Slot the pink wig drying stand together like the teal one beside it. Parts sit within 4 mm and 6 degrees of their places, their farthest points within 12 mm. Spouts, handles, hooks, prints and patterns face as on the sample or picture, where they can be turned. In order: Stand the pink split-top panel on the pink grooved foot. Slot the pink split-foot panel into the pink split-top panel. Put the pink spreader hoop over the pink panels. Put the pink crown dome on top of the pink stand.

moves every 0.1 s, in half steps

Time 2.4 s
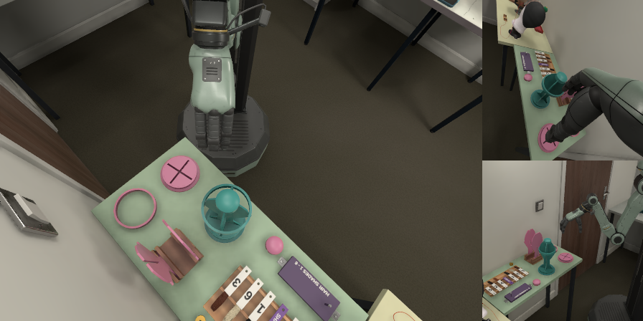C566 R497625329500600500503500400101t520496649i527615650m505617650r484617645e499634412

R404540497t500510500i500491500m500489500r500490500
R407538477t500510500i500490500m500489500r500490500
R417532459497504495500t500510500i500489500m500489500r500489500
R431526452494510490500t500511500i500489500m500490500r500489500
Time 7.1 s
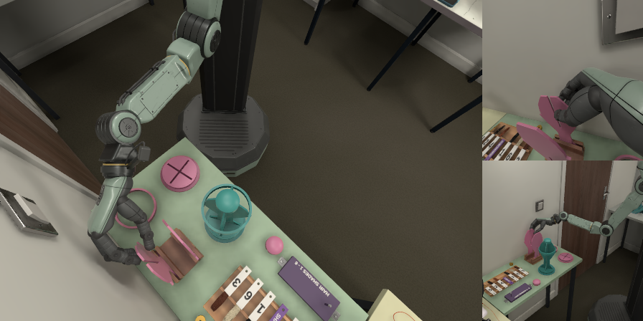C566 R459649261553561441434486426014t520540649i527574650m505571650r484573646e482627397

Rt500505500i500495500m500494500r500495500
Rt500505500i500492499m500494499r500495500
R500500500t500505500i500493500m500494500r500495500
Rt500505500i500494500m500496500r500495500
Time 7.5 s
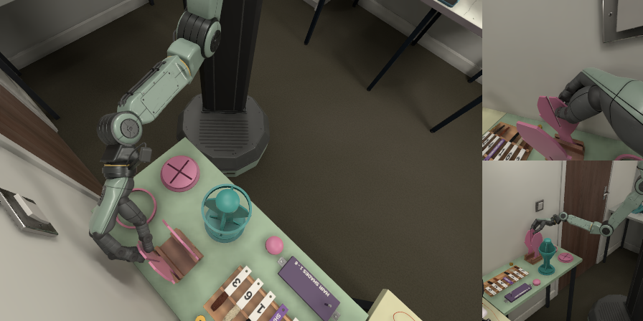C566 R460649261553561441434486426002t520545649i528567651m505564651r484567646e483627397

Rt500502499i500499499m500499499r500494500
Rt501516494i499492496m501496497r500494500
Rt503529487i499485493m501492495
Rt505537481i499479490m501489494r501494497
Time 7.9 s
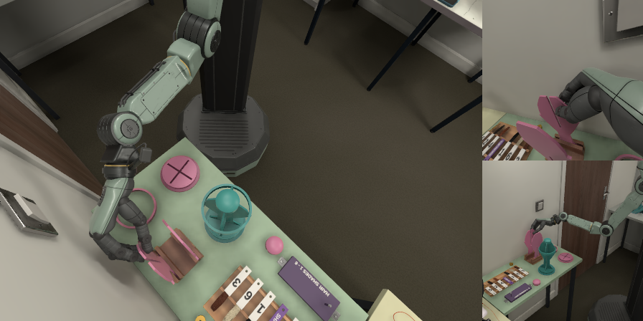C566 R460649261553561441434486426000t520547648i528566650m506564650r484562646e483627397

R500488500t504531486i499481492m500490495r501494497
R500468500t502527488i497484493m500491496
R500448500t501525489i495486494m500493496r500497498
R500436500t501523490i498486494
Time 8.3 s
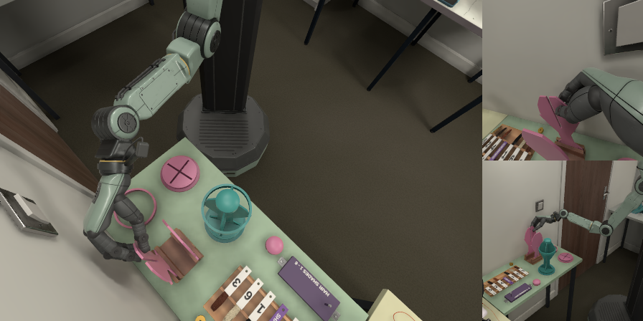C566 R460642261553561441434486426000t520547648i527566650m504563649r484561645e482626396

R500440500t502522491i499487495m501494497
R500458500t502521492r501497499
R500476500t501520492i499487495r501499500
R500488500
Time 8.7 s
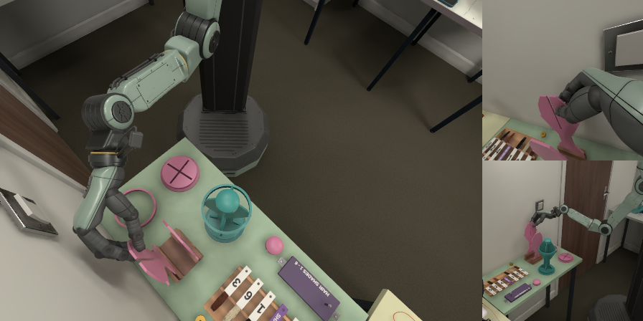C566 R460634261553561441434486426000t520547648i527567650m505563649r484561645e482626395

R500494500t501519493
Ri499487495
Rm501495498
Rt501519493i500488495
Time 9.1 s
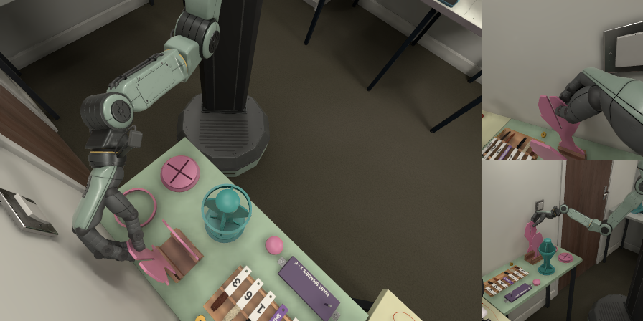C566 R460633261553561441434486426000t520547648i526566650m505563649r484561645e482625394

hold
R500498508500502500500
R499492520500508500500
R501490531500516500500
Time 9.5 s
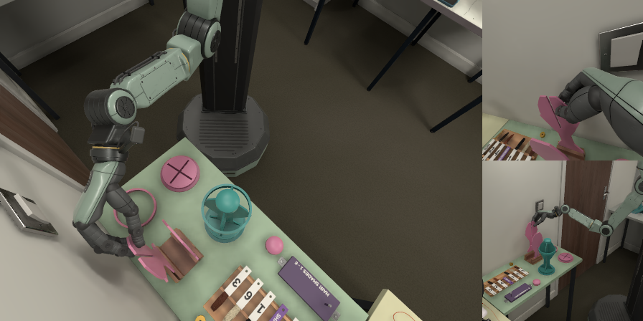C566 R459633263551561440432487428000t520547648i528566650m505563650r484561645e483627396

R504492534500526500500
R504496532498532500500
R505496530498536501500
R505496530498536501500
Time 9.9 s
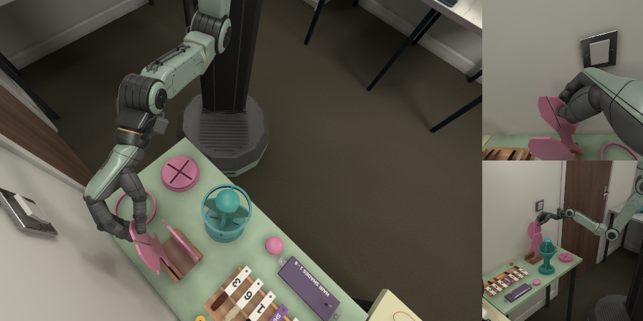C566 R459631270533561428415486449000t520547648i528566650m505563650r484561645e490631405

R505494530498536500500
R505494530500536500500
R505496528500536502500
R505496528498536501500
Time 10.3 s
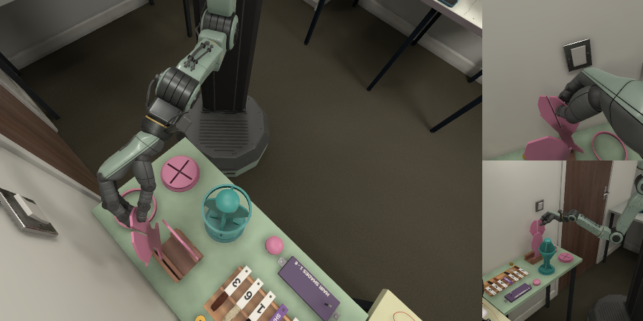C566 R459630276512560421405485474000t520547648i528566650m505563650r484561645e496634411

R507496529498536501500
R505496528500538500500
R506496526500538500500
R506496524500536502500
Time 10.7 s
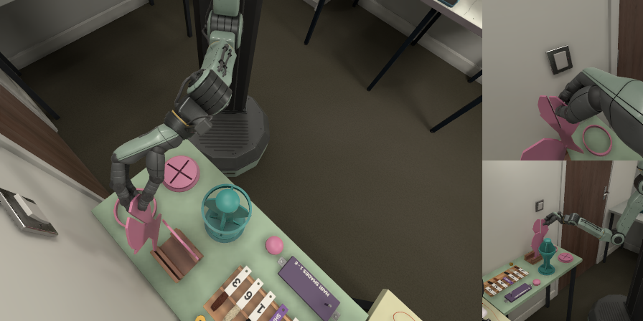C566 R459630283489559420401484502000t520547648i528566650m505563650r484561645e500634411

R506496526500536502500
R506494526500536500500
R506496526500536500500
R506496526500538500500
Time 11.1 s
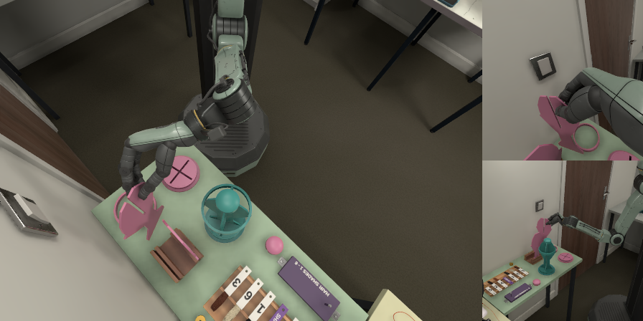C566 R460628289468558425405484528000t520547648i528566650m505563650r484561645e503633407

R506496526500538500500
R506494543500530502500
R505492571500520500500
R505488596500510500500
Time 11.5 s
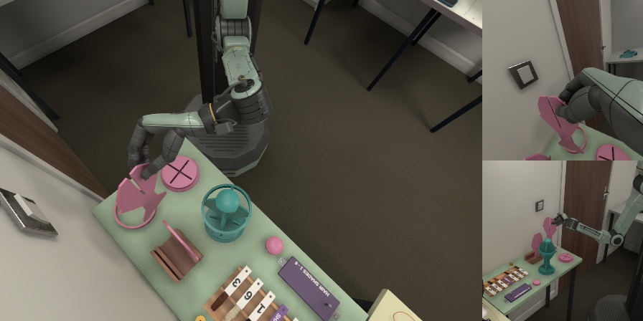C566 R460627302454558433413484546000t520547648i528566650m505563650r484561645e505632407

R505486604500504500500
R509492605
R516498603
R524514595
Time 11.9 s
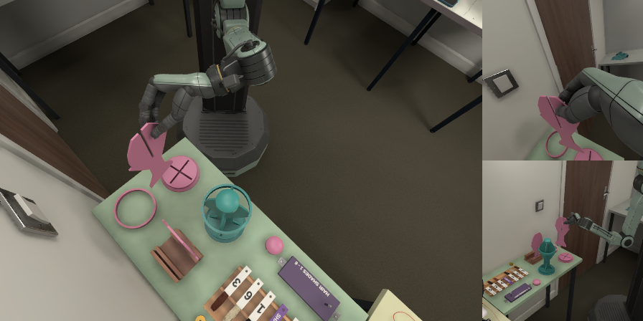C566 R463625325453557433413484547000t520547648i528566650m505563650r484561645e504637425

R534538578
R532560553
R523572522
R514566501
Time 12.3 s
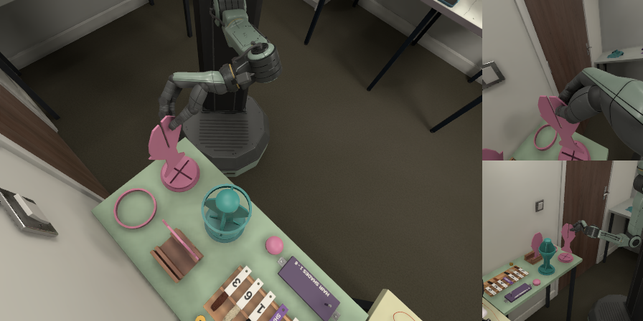C566 R469636334453557433413484547000t520547648i528566650m505563650r484561645e502638439

R505544497
R502522500
R501510502
hold
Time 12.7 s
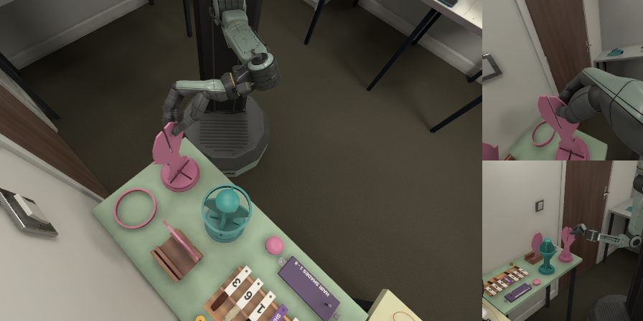C566 R470643334453558433413484547000t520547648i528566650m505563650r484561645e501638441

hold
hold
R501502496
R503504495500502498500
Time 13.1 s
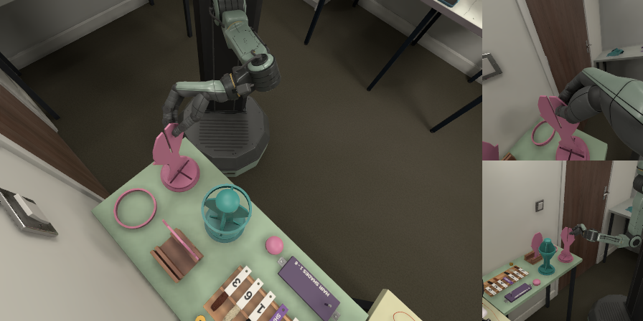C566 R470643333453558433413484547000t520547648i528566650m505563650r484561645e501638440

R503504497
R503504497
hold
hold
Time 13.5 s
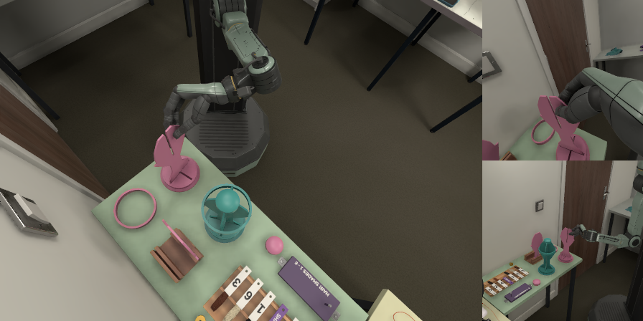C566 R470644333453558434413485548000t520547648i528566650m505563650r484561645e502638439

hold
R500506502
R500512500
R500514500
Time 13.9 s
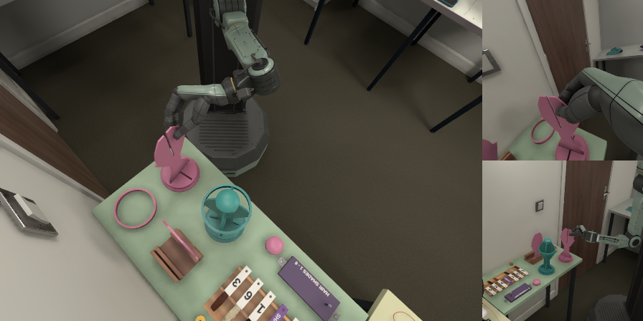C566 R470646333453558434413485548000t520547648i528566650m505563650r484561645e502638439

R500512500
R500512500500500498500
R500514500t500518493
R500518500
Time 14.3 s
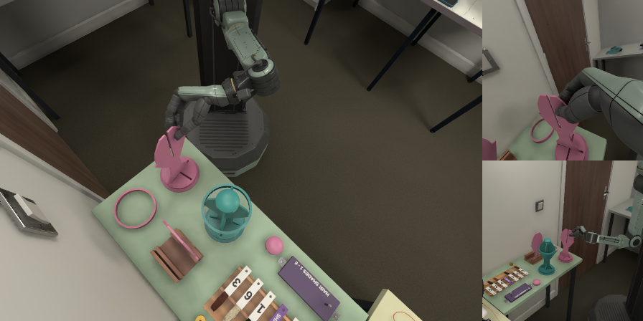C566 R471648333453558433413485548000t521547648i528566650m506564650r484561645e502638440

R499518498
hold
hold
hold
R499496498
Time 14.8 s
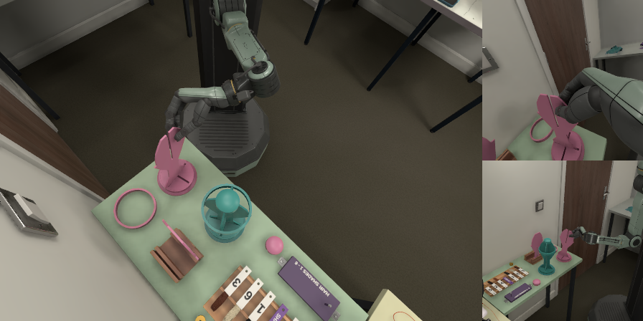C566 R471649333453558433413485548000t521547648i528566650m506564650r484561645e501638440

R499486498
R499480498
R500480500
R501486502
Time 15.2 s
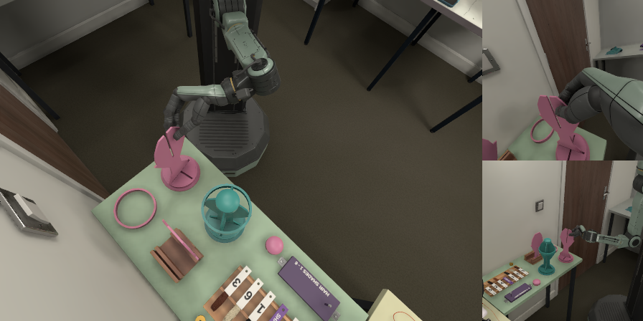C566 R470646333454559434413485548000t520547648i528566650m506564650r484561645e502638439

R501492502
hold
hold
hold
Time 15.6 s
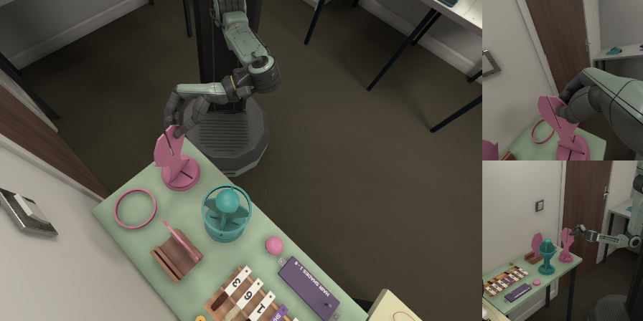C566 R470645333454559434413485548000t520547648i528566650m506564650r484561645e502638439

R500498500
hold
hold
R501498502502500499500
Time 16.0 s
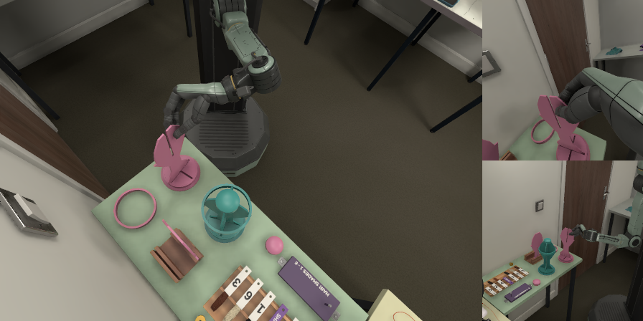C566 R470645333454559434413485548000t520547648i528566650m506564650r484561645e502638439

R501498504
R501498504502500499500
hold
hold
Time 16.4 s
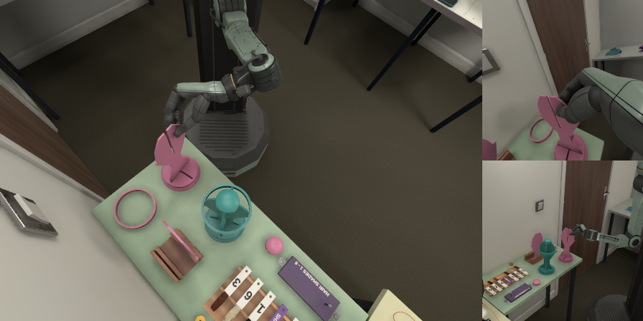C566 R471645333454561435413485547000t520547648i528566650m506564650r484561645e502638439

hold
R500504500
R500510500500498502500
R500512500
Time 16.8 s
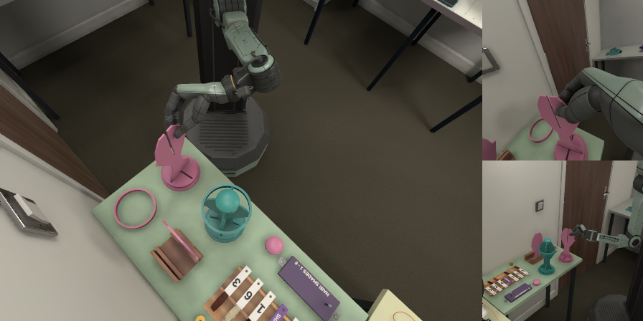C566 R471646333454561435413485547000t520547648i528566650m506564650r484561645e502638440

R502512500t499517494m500494497
R502510500
R500508498
R499508498
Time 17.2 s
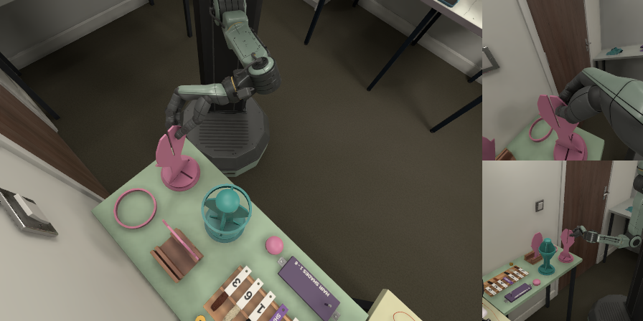C566 R471647334454560434413485547000t520547648i528566650m505563649r484561645e502638440

hold
hold
hold
R499500498
R499494498
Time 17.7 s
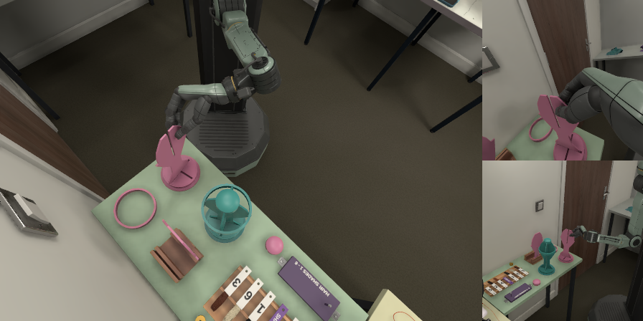C566 R471647334454560434413485547000t520547648i528566650m505563649r484561645e501638440

R497490495
R499490498
R501492502
R501494502
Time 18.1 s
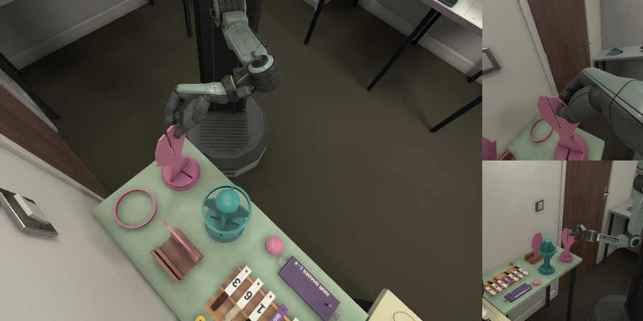C566 R471645333454561435413485547000t520546648i528566650m505563649r484561645e502638440

hold
hold
hold
hold
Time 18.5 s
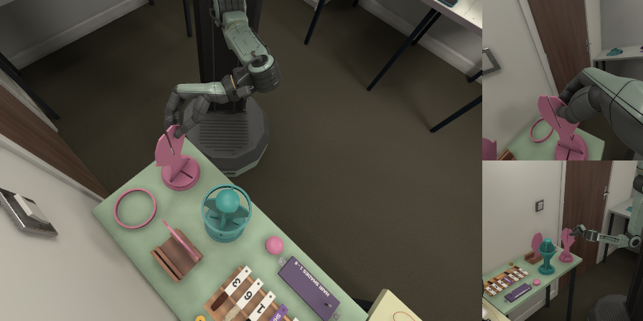C566 R471645333454561435413485547000t520546648i528566650m505563649r484561645e502638439

R500502502500500498500
R499504504
R500508502
R500510500
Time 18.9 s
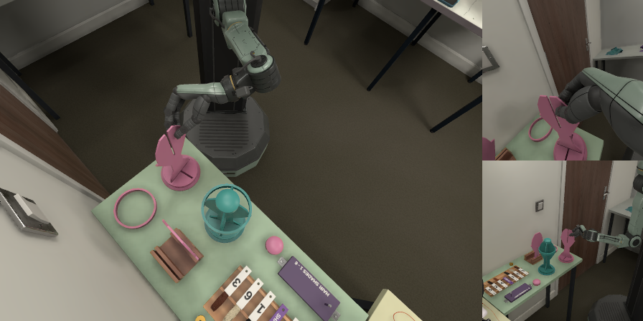C566 R470647333455561435413486547000t520546648i528566650m505563649r484561645e502638440

R500508500
R500506500
hold
hold
hold
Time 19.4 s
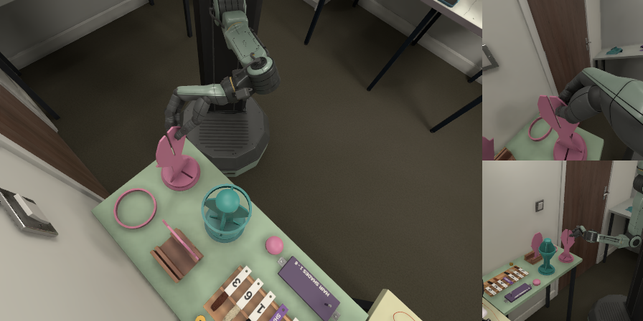C566 R470648334455561435413486547000t520547648i528566650m505563649r484561645e502638440

R500506500t501527488i499483493m501491495r500497499
R500512500t502534484i498479491m501489494r500496498
R500512500t502535483
R500508500i500478490
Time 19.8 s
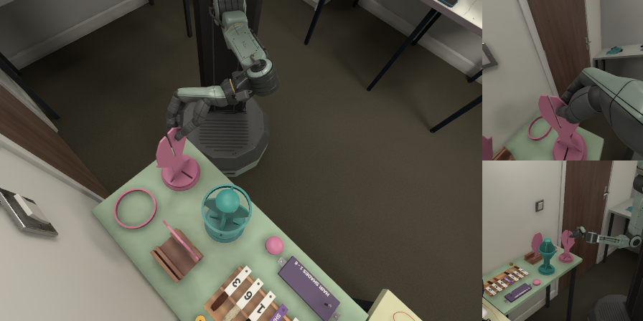C566 R470650334455561435413485547000t519548648i522566649m505563649r484560645e501638441

Ri504478489
Ri502477489
Ri499479490
hold
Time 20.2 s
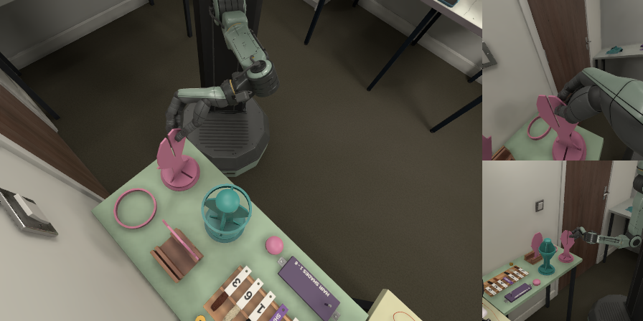C566 R471650334455561435413485547000t522547648i531565649m505562649r484560645e501638441

Rt499535483i495481491
Rt499531486i494483492m501491495r500497499
R500500502t499513495i499493497m500496498r500499500
Rt502499500i505499500m500499500r501500500
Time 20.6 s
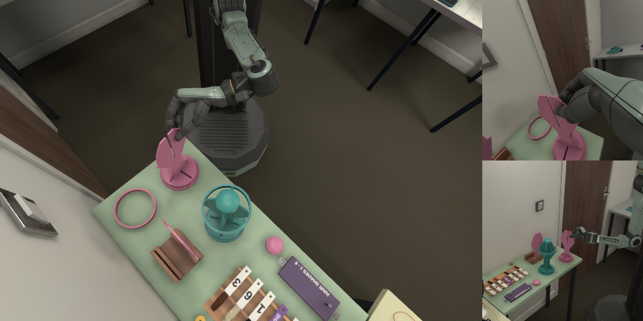C566 R470650334455561435413485547000t522546648i529566650m505563649r484560645e501638441

R500502500t501499500i503500500m500501500r500501500
Rt500499500i501500500
R500500500i501501500m500502500r500502500
Rt500499500i502502500m500502500r500503500
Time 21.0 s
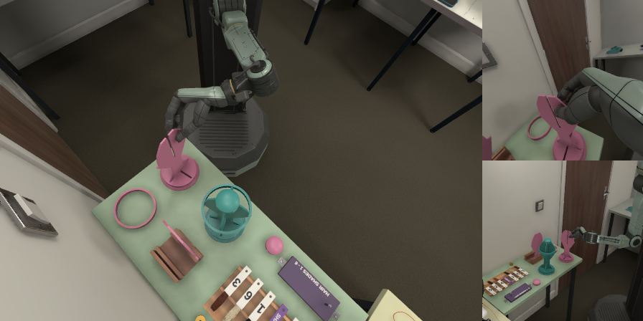C566 R470650334455561435413486547003t523544649i532567650m505564649r484562645e501638441

Rt499495500i501506500m500507500r500508500
Rt498490499i498511499m500511500r500509499
Rt497490500i497510500m500512501r500510500
Rt498494500i497506500r500511501
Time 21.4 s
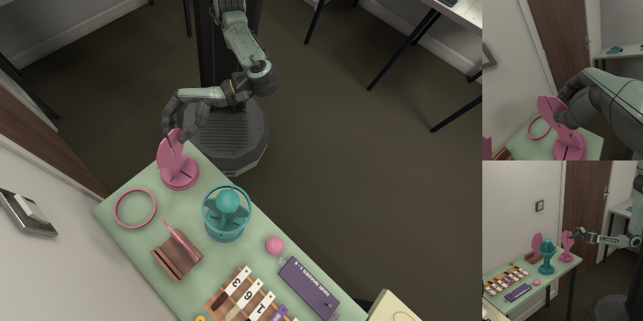C566 R470650334455561435413486547024t520534648i530578650m505577650r484573645e501638441

Ri497502500
R504492507t499500500i498500500
R512482519
R513462522500496500500i499500500
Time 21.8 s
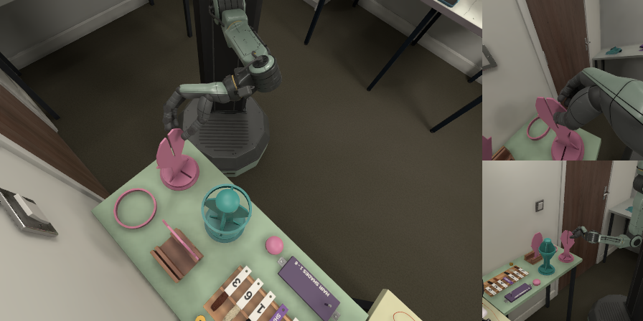C566 R472647336455561435413485546026t519533648i528579650m505578650r484579645e501638442

R508440518500494500500
R499430504500486500500
R486432482502474500500
R477438468504468501500
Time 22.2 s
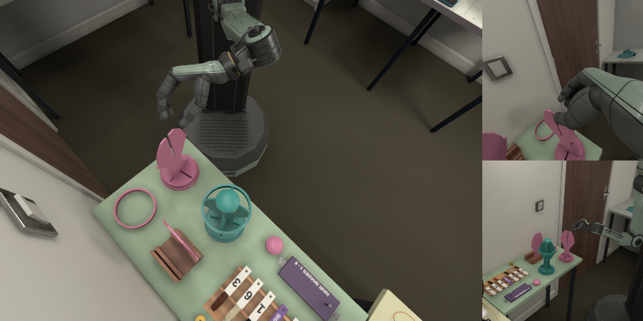C566 R472634336463562431408485536026t519533648i527579650m505578650r484579645e500637445

R476448463504466501500
R475456459502464500500
R477462453501464502500
R478468449501466502500
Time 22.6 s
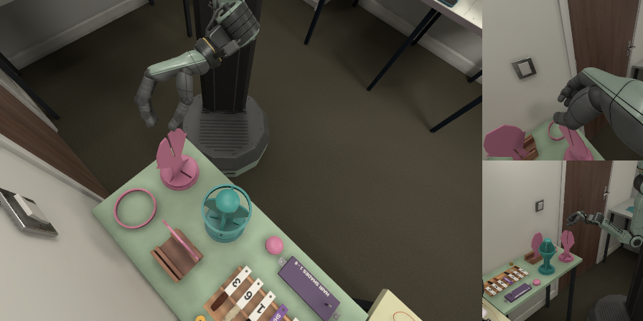C566 R467623325485564425401484506026t519533648i527579650m505579650r484579645e502638444

R477474445502466500500
R476482440502464500500
R478488439501464502500
R480494439501466502500
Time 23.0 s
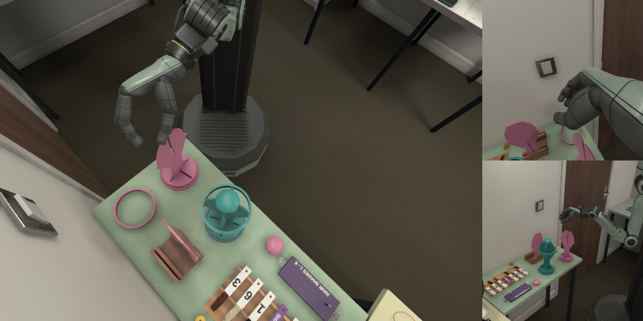C566 R463619312505566425404483479026t519533648i527579650m505579650r484579645e502638436

R483500436502466500500
R485508435502464500500
R489514436504464501500
R491518438504466501500
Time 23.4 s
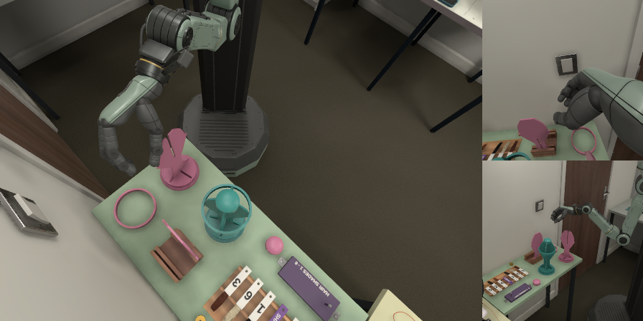C566 R461621298524568431413483454026t519533648i527579650m505579650r484579645e497637425

R496524439502466500500
R500530440502464499500
R506534444502464499500
R511540445502470500500
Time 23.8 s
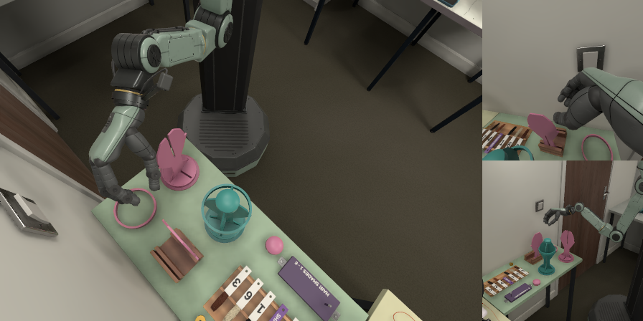C566 R462628286541569441429484432026t519533648i527579650m505579650r484579645e491634414

R519546449502478500500
R522540462502486500500
R518528478
R511518488500498500500
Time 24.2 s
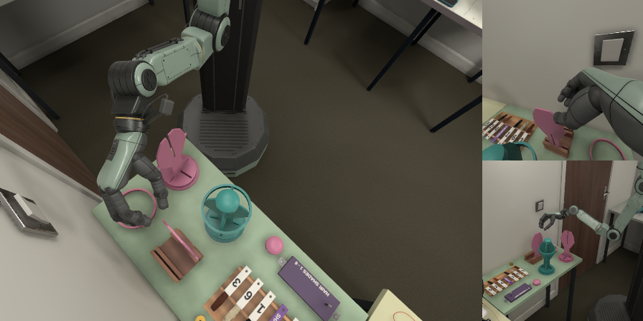C566 R466635279546570445435484425026t519533648i527579650m505579650r484579645e489632409

R505508495
R500504498
hold
hold
hold
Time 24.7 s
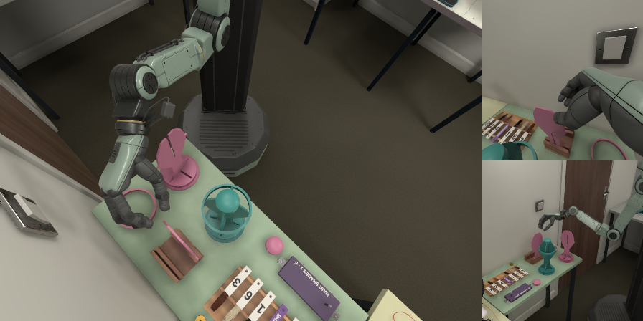C566 R467636279546570446435484425026t519533648i527579650m505579650r484579645e489632409

R511512490
R519528480
R528542472
R533546467t500501500m500498499r500498500
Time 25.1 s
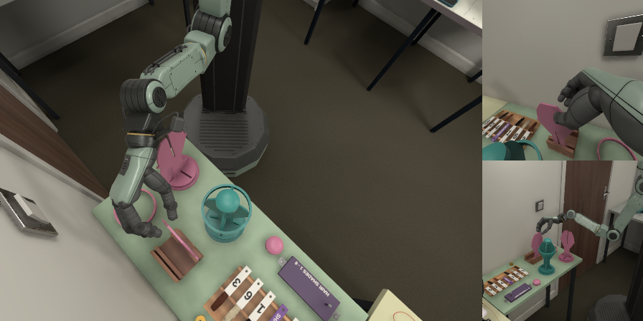C566 R470641275546570446435484425026t519533648i527579650m505579650r484579645e490632408

R532542471t500505500i500497500m500494499r500495500
R526534478m500495500r500495500
R516524485t500504500i500496500m500496500r500495500
R508512492t500504500i500496500m500496500r500495500
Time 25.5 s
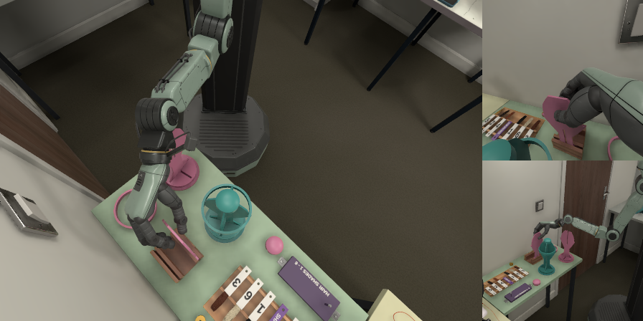C566 R476649269546570446435484425016t520538649i527575650m505573650r484573646e492632406

R503504497t500504500m500495500r500495500
Rt500504500i500496500m500496500r500495500
Rt500504500i500496500m500495500r500495500
Rt500504500i500496500m500495500r500495500
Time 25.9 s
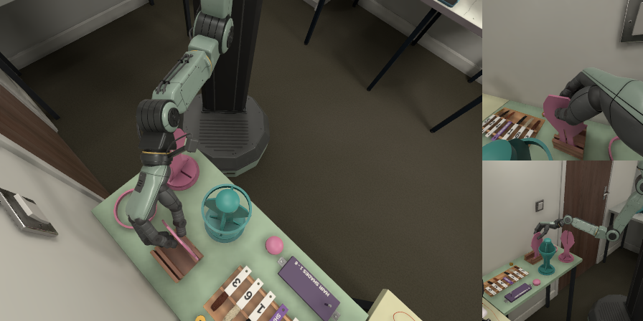C566 R476650269546570445435484425006t520543649i527570650m505567650r484566646e492632406

Rt500504500i500496500m500495500r500495500
Rt500504500i500496500m500496500
Rt500499500i500496500m501500500
Rt500506498i500497499m501498499r500498500
